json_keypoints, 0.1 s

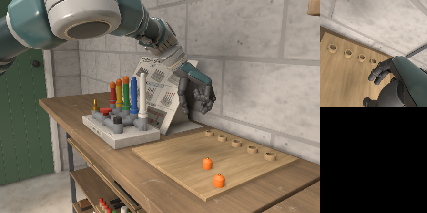R 102 -708 145, 0 0 -100, -8 -100 0, 34, tips 15 22 124, 24 71 125, 6 71 125, -10 40 66, -21 39 60. Base. Camera -563 -398 322, 93 -29 -23, -30 -95 0
{"arm": {"points": [102.0, -707.7, 265.2, 104.4, -680.9, 145.2, 100.0, -734.6, 145.2], "thumb": [14.6, 22.4, 124.3], "index": [23.7, 71.2, 125.5], "middle": [5.9, 71.3, 125.2], "ring": [-10.0, 40.0, 65.8], "little": [-21.2, 38.8, 59.8]}, "base": [0.0, 0.0, 0.000]}

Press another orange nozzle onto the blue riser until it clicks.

{"arm": {"points": [54.5, -708.3, 231.2, 58.5, -681.7, 111.2, 51.4, -735.1, 111.3], "thumb": [14.7, 22.5, 124.3], "index": [23.7, 71.3, 125.5], "middle": [5.9, 71.2, 125.1], "ring": [-10.0, 40.1, 65.5], "little": [-20.9, 38.7, 59.9]}, "base": [-0.1, 0.0, 0.000]}
